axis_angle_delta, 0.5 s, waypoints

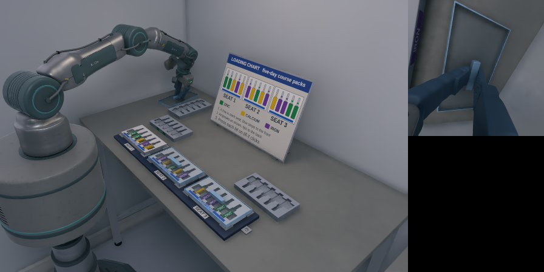R 775 213 21, 0 33 -94, 1 94 33, 13. Base. Camera -257 -972 718, 61 60 -52, 69 -72 -1

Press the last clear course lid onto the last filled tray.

position: -4.0 -2.2 5.5; rotation: -0.06 -0.03 1.00 8.3; gripper: 0.8
base: 0.0 0.0 0.0
